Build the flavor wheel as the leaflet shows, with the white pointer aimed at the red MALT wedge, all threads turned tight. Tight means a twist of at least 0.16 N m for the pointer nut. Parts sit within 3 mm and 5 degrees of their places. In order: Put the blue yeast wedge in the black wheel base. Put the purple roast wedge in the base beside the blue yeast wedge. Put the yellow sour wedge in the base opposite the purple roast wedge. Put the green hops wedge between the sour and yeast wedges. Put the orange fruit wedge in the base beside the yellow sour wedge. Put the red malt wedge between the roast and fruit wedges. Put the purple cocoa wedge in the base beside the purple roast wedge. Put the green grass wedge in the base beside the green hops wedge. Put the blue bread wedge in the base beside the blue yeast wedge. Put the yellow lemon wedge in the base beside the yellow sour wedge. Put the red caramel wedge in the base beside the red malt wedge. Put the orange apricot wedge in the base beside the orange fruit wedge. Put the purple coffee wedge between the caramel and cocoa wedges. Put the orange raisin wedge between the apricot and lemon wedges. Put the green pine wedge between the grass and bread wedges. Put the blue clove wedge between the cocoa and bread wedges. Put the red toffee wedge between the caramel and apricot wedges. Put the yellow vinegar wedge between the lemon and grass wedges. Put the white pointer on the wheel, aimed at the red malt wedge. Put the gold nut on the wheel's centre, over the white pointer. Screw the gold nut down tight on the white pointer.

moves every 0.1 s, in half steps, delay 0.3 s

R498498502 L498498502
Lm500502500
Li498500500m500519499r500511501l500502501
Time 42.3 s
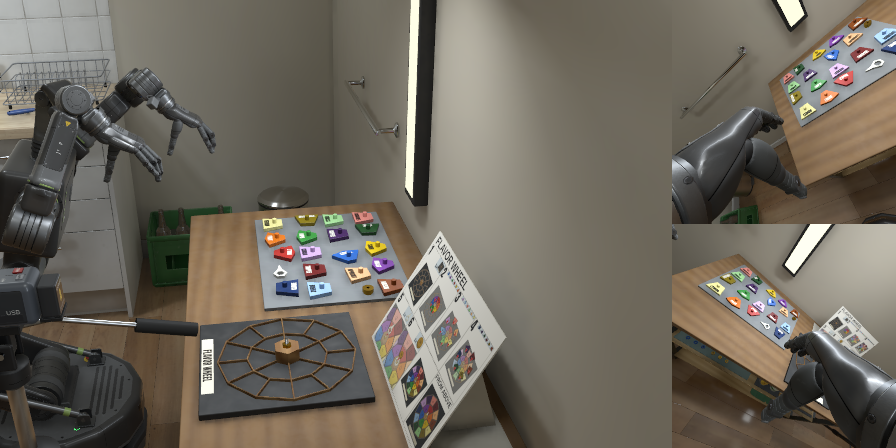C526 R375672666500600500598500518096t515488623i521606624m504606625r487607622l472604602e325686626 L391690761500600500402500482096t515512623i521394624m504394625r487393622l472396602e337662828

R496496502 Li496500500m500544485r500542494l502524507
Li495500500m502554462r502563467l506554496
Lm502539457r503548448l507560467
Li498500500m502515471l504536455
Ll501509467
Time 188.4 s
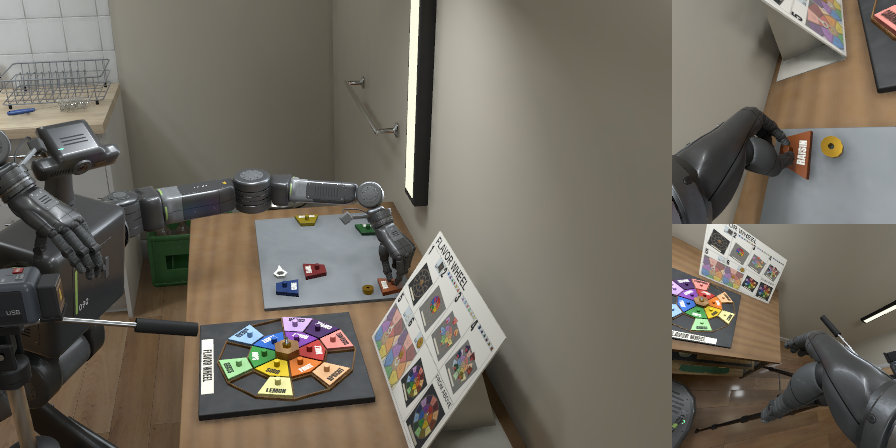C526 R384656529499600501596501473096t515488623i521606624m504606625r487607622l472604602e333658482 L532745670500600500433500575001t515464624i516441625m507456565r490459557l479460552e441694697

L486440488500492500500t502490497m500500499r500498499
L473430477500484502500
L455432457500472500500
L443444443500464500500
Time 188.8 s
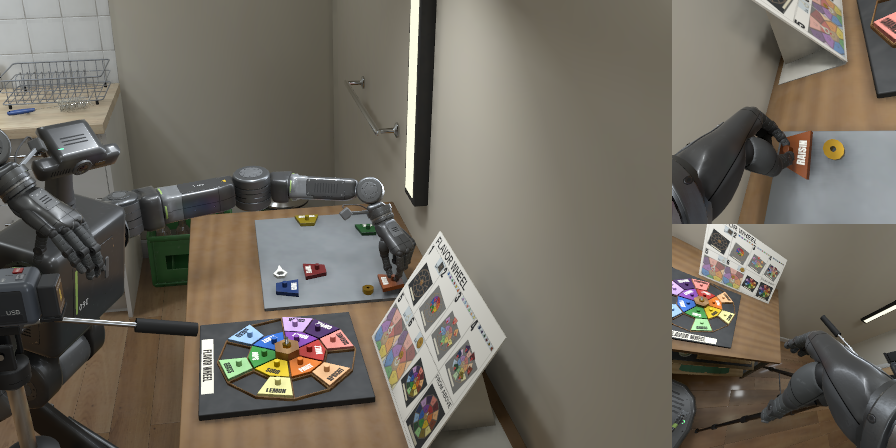C526 R384656529499600501596501473096t515488623i521606624m504606625r487607622l472604602e333658482 L531739669500600500432500574001t515464624i516441625m507455563r490458556l478459551e440690698

L432460429500456500500e463450545
Re500500500 L428476418498450500500e472446523
L426490408498446500500
L426498402500444502500
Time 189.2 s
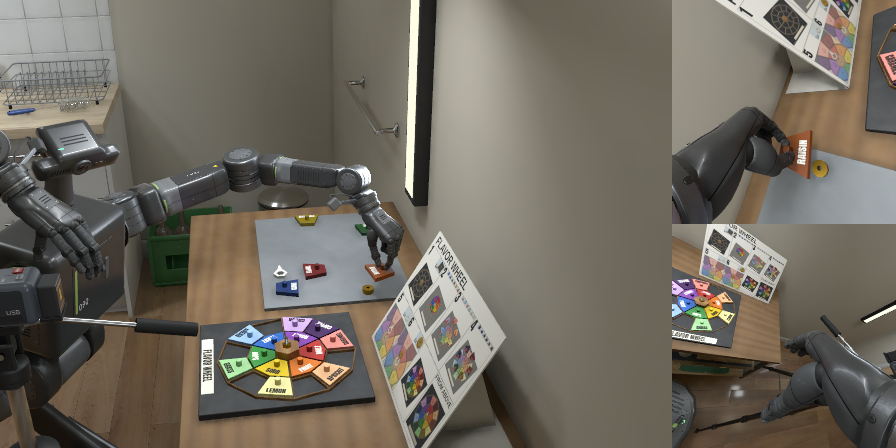C526 R384656529499600501596501473096t515488623i521606624m504606625r487607622l472604602e333658482 L523729661500600500420500560001t516464624i516441625m507455563r490457556l478459551e435684707

L428498396500442502500
L432496391500440500500e526448427
L436496387500438500500
L437496383500438500500
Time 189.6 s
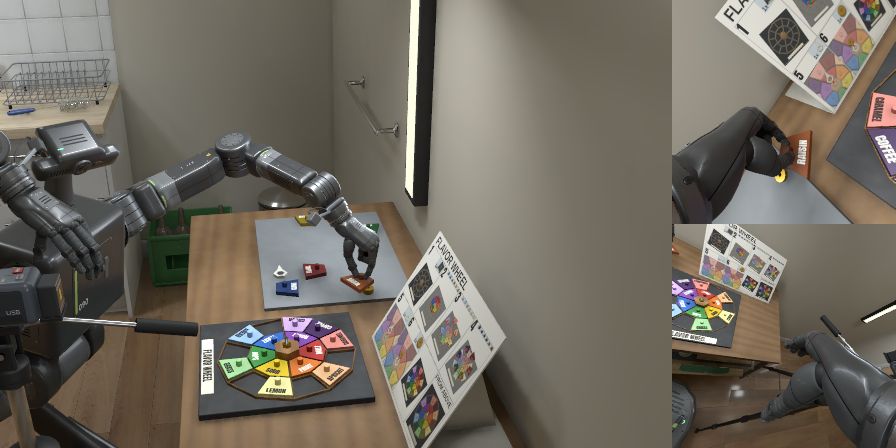C526 R384656529499600501596501473096t515488623i521606624m504606625r487607622l472604602e333658482 L507727641499600500403499523001t516464624i516441625m507455563r490457556l478459551e432672706

L441498383498438500500
L447498381500440500500e529472353
L451496379500440502500e521482342
L453496375500440502500e508492332
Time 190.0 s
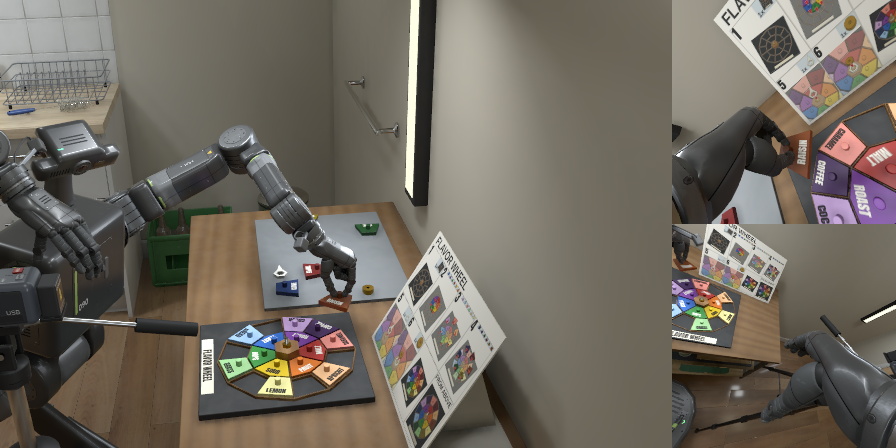C526 R384656529499600501596501473096t515488623i521606624m504606625r487607622l472604602e333658482 L495727618500600500402500482001t516464624i516441625m507455563r490457556l478459551e439663686

L457498375500438500500e498512328
L463502371500440500500
L467508373500442500500e478564330
L474526385500450500500e475594345
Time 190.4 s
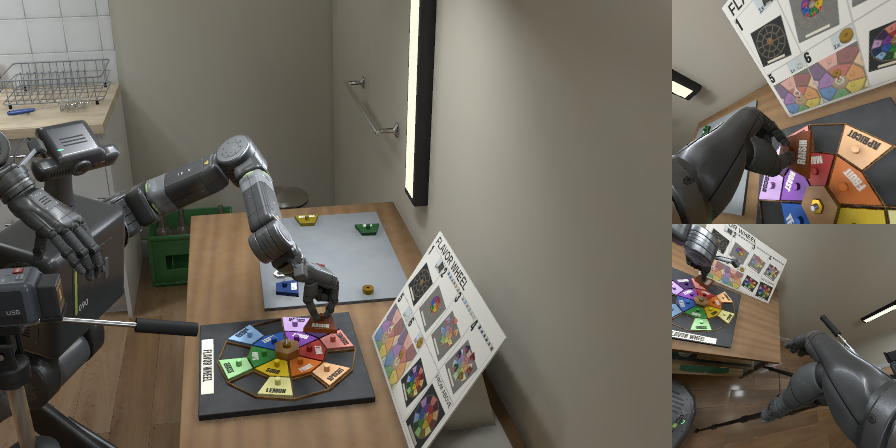C526 R384656529499600501596501473096t515488623i521606624m504606625r487607622l472604602e333658482 L487727597499600500414499448001t516464624i516441625m507455563r490457556l478459551e441661662

L480540406500458500500e465602367
L489542444500474500500e470580417
L493530476498488498500e485544458
L498514498498496498500e498520488
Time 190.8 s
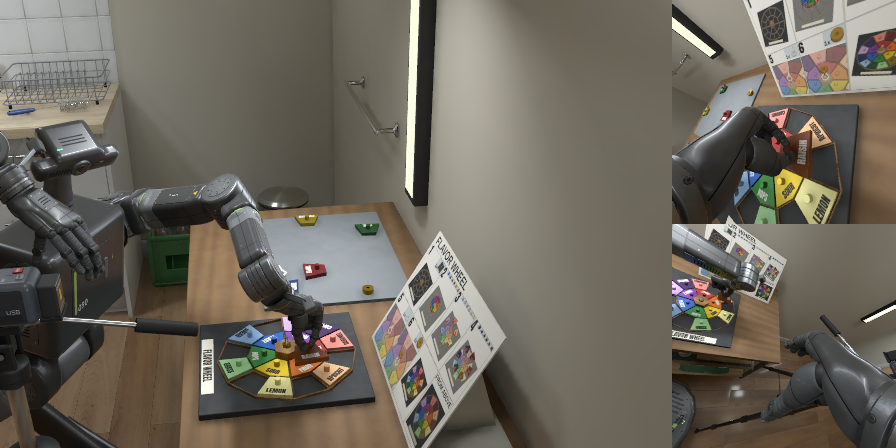C526 R384656529499600501596501473096t515488623i521606624m504606625r487607622l472604602e333658482 L481730572499600500439499421001t516464624i516441625m507455563r490457556l478459551e437672629

hold
L500498504500500498500
hold
hold
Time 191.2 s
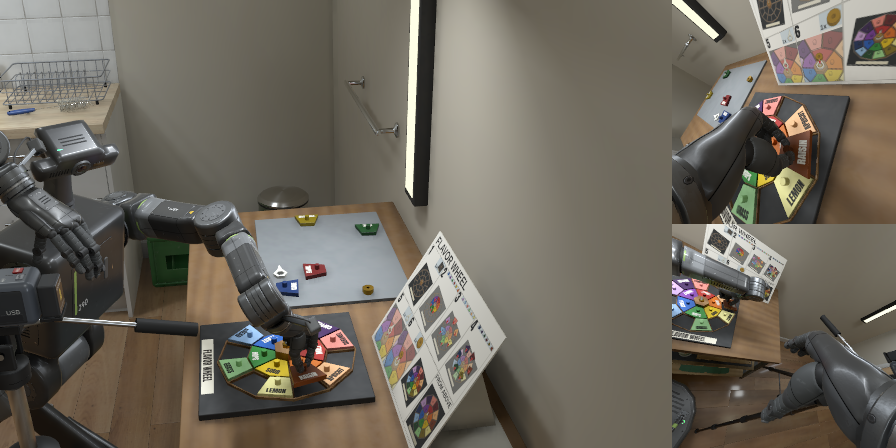C526 R384656529499600501596501473096t515488623i521606624m504606625r487607622l472604602e333658483 L479736567499600500447499415001t516464624i516441625m507455563r490457556l478459551e434683618

hold
hold
hold
L500498504
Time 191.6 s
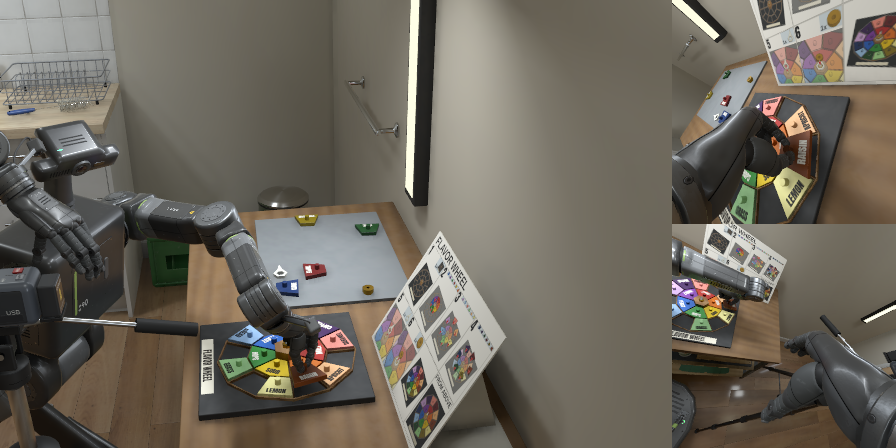C526 R384656529499600501596501473096t515488623i521606624m504606625r487607622l472604602e333658483 L480736567500600500447500415001t516464624i516441625m507455563r490457556l478459551e434683618

hold
hold
hold
L500510504494504498500
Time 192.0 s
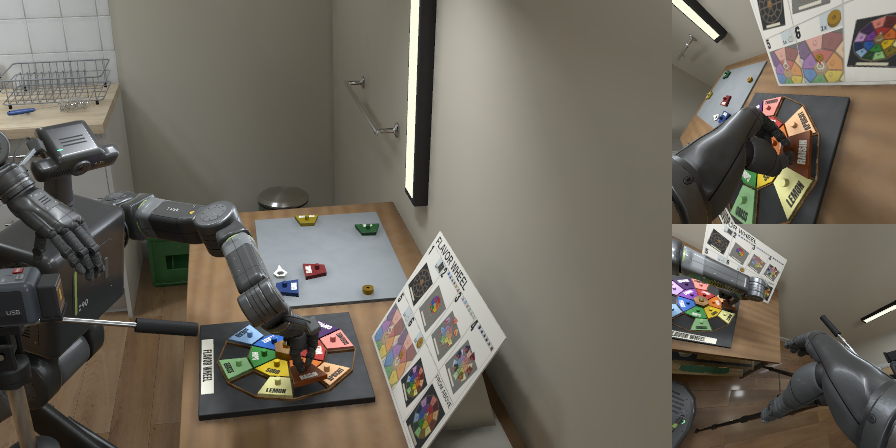C526 R384656529499600501596501473096t515488623i521606624m504606625r487607622l472604602e333658483 L480736567500600500447500415001t516464624i516441625m507455563r490457556l478459551e434683618

L502524504488508494500e525518535
L500530506486508492500e529524541
L498526506488504494500
L494514510
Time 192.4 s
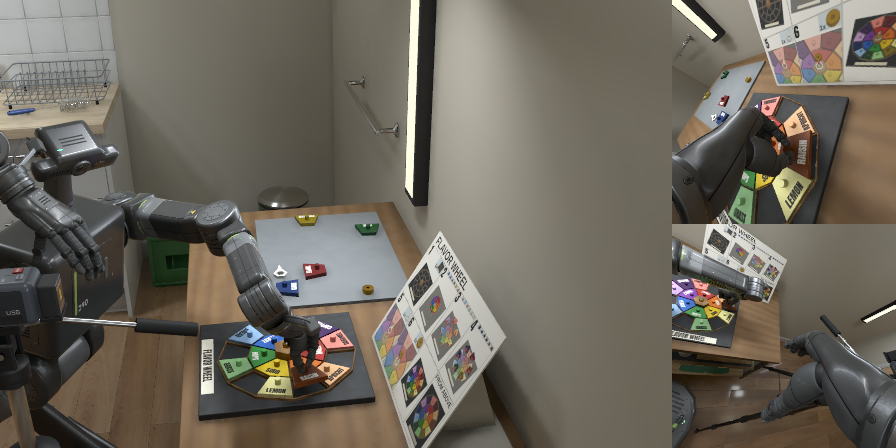C526 R384656529499600501596501473096t515488623i521606624m504606625r487607622l472604602e333658483 L480738567501600498445498416001t516464624i516441625m507455563r490457556l478459551e435683619

L492508510500500500500t502492498i501507498
L496506504510500506500t500497499i500502499
L502508498516500508500t500501500i500499500
L502504496514500506500t500501500i500499500
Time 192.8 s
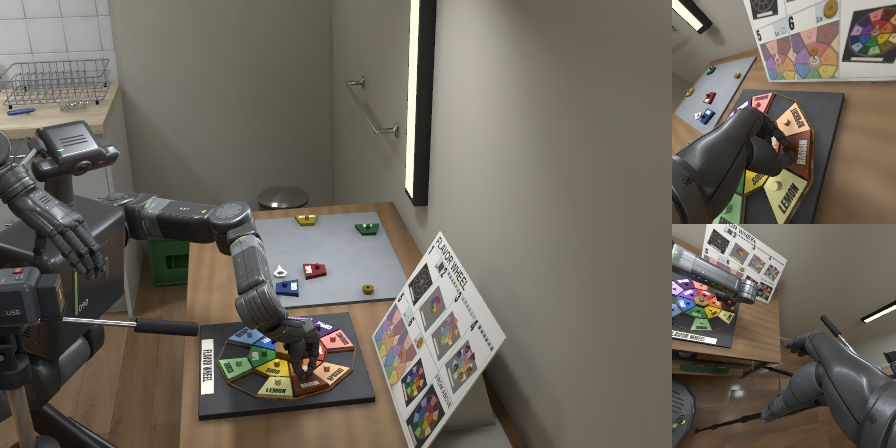C526 R384656529499600501596501473096t515488623i521606624m504606625r487607622l472604602e333658483 L480742568504600491443495418001t516464624i516441625m507455563r490457556l478459551e439687626

L500500500t500502500i500498500
Lt500502500
hold
hold
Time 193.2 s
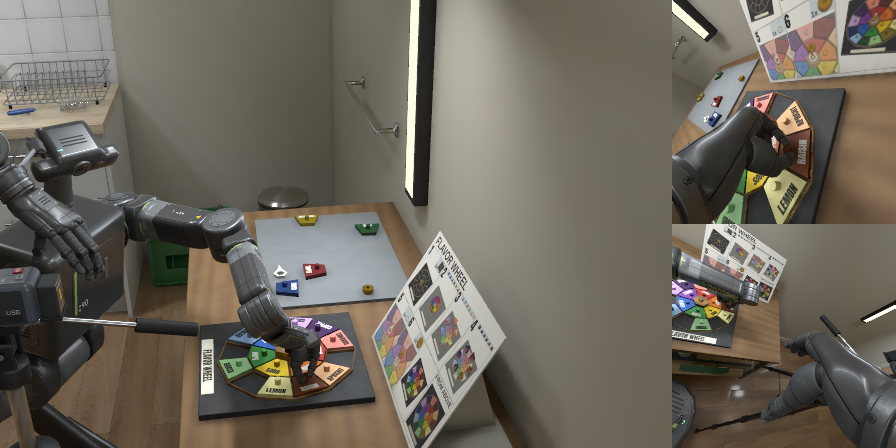C526 R384656528499600501596501473096t515488623i521606624m504606625r487607622l472604602e333658483 L480744568500600500443500418004t516466624i516439625m507455563r490457556l478459551e436688620

L498482502
L498466504t500502500i500498500
L502444520t500507500i500494500m500500502r500500503l501502502
L507436544i499494500m500501507r500501504l500502505
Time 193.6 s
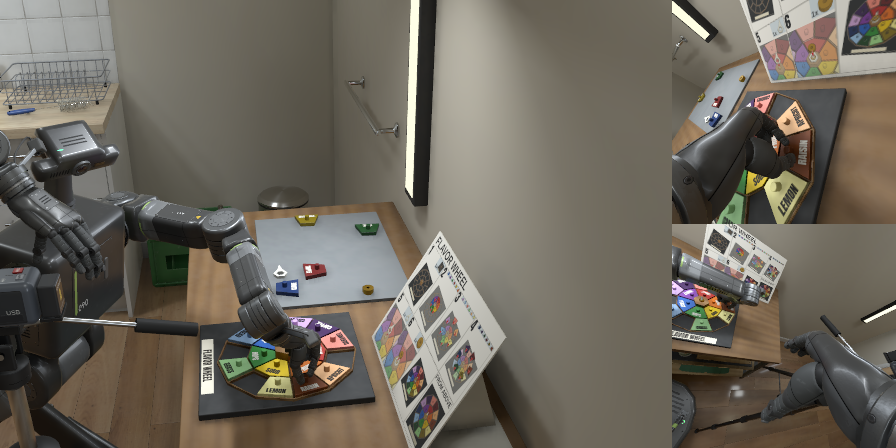C526 R384656529499600501596501473096t515488623i521606624m504606625r487607622l472604602e333658483 L480744568500600500443500418006t516468624i516438625m507455563r490457556l478459551e436688620

L516444584m500501509r500504505l500502505e532454585
L522464614t499502500i499498500m499501507r500502505e534446609
L527484637500500502500m499500502r500499504e527438627
L525494643m500500502r500499503l501500502e519452632
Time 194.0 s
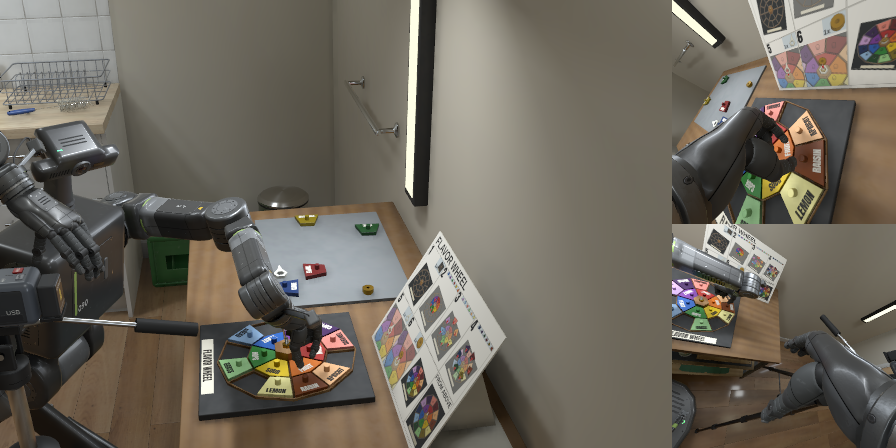C526 R384656529499600501596501473096t515488623i521606624m504606625r487607622l472604602e333658483 L481732575500600500443500418015t516474624i515432625m507456569r490459560l478461555e440681629

L525498649m500500502r500500502e517482636
L527498645l501500502e509500634
L527498645r500501501e499502628
L527498647e487500628
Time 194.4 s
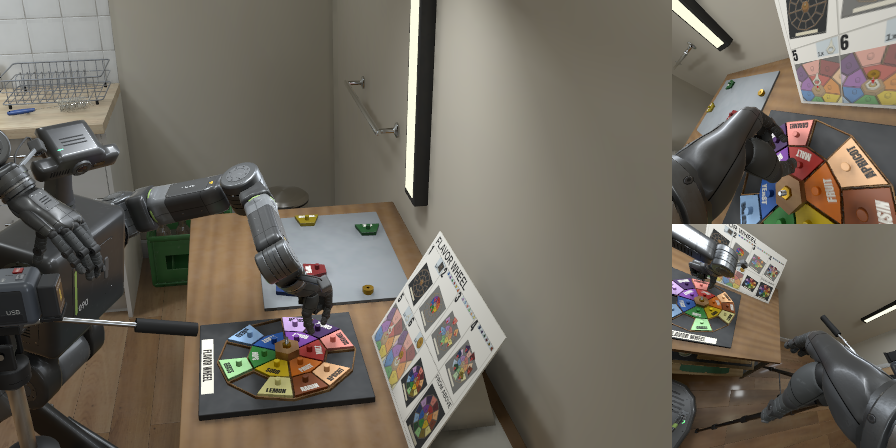C526 R384656529499600501596501473096t515488623i521606624m504606625r487607622l472604602e333658482 L486731599500600499443499418016t515475624i515431625m506457572r490459565l479461558e444673649

L527498647e479502622
L527498647e472506615
L527500645e466506607
L527498645e460508601
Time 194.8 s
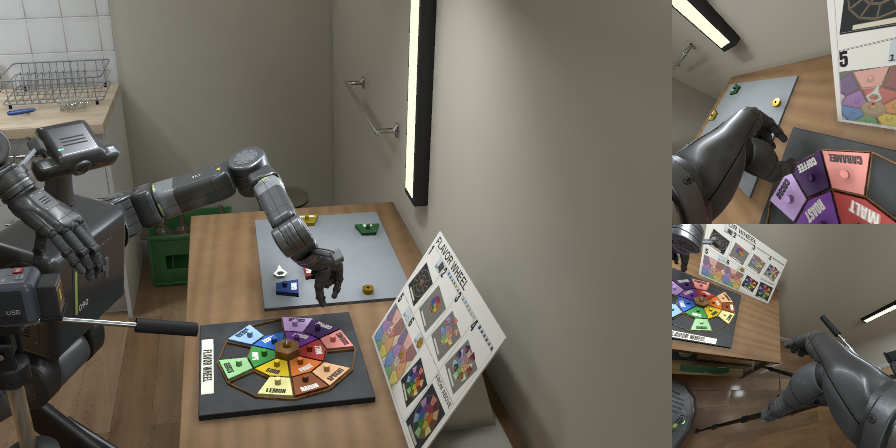C526 R384656529499600501596501473096t515488623i521606624m504606625r487607622l472604602e333658482 L492731627500600499443499418016t515475624i515431625m506457573r490460566l479461559e444673675

L527500647e456512597
L527498645e454516589
L527498645e452516579
L525498645e454520571
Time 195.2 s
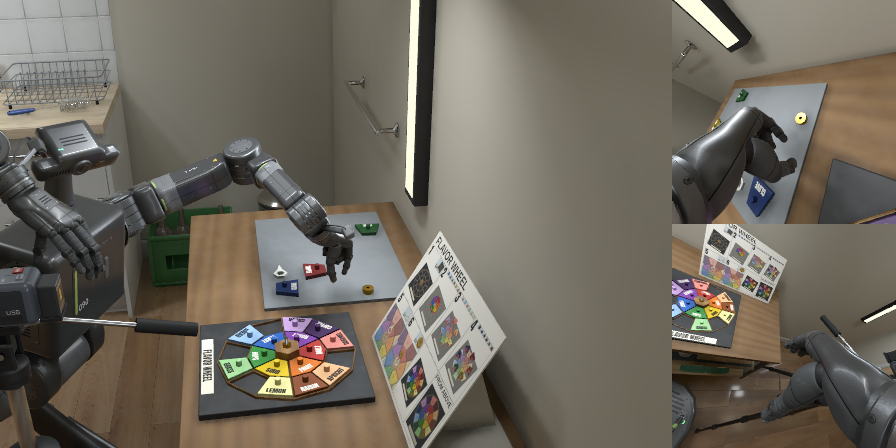C526 R384656529499600501596501473096t515488623i521606624m504606625r487607622l472604602e333658482 L498731656499600499443499418016t515475624i515431625m506457573r490460566l479461559e438674697

L525498643e455520561
L527498643e457518553
L527498641500502498500e463516543
L527498643e471516535
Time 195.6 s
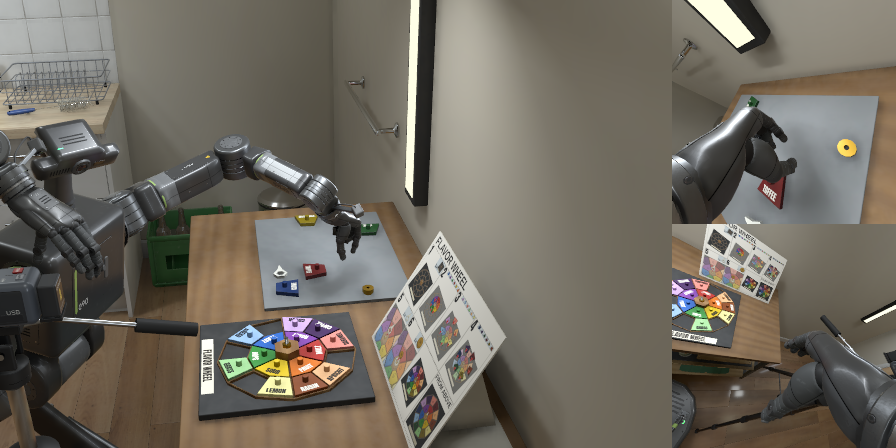C526 R384656529499600501596501473096t515488623i521606624m504606625r487607622l472604602e333658482 L504731688499600499443499418016t515475624i515431625m506457573r490460566l479461559e427678716

L525500643e477516527
L527498645e486512516
L527500643
L527502637
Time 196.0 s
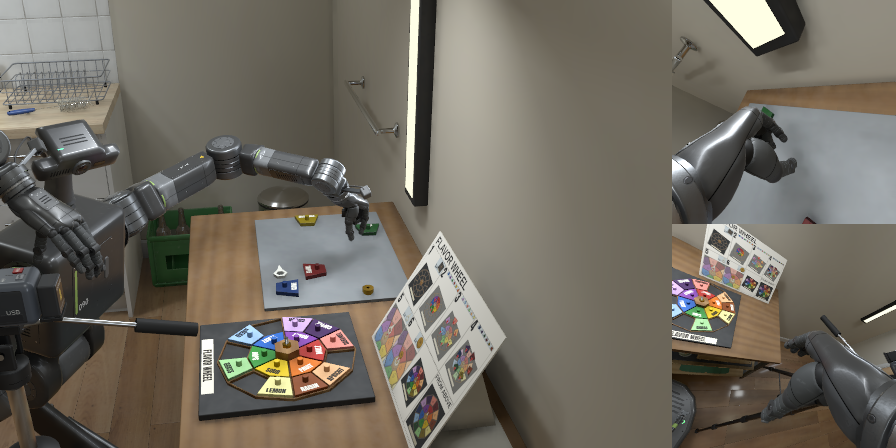C526 R384656529499600501596501473096t515488623i521606624m504606625r487607622l472604602e333658482 L510731713499600499442499419016t515475624i515431625m506457573r490460566l479461559e422681722

L523516626
L518530602
L513534564
L509526528
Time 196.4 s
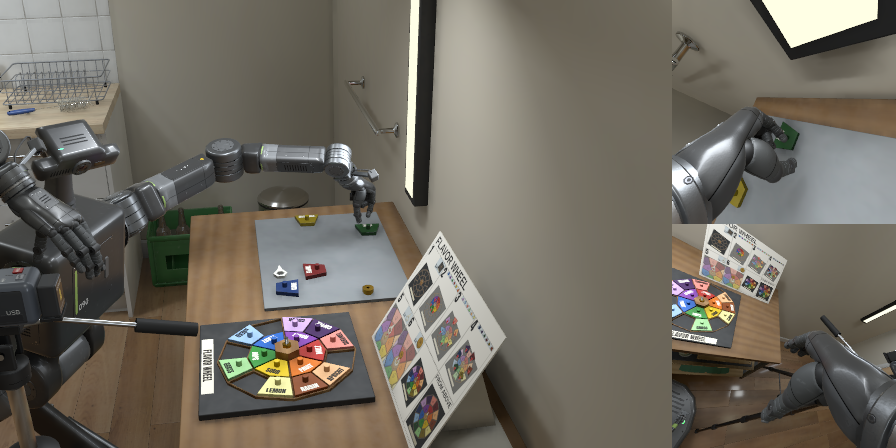C526 R384656529499600501596501473096t515488623i521606624m504606625r487607622l472604602e333658482 L515733744499600499442499419016t515475624i515431625m506457573r490460566l479461559e422684723

L504514504
hold
hold
L498496498
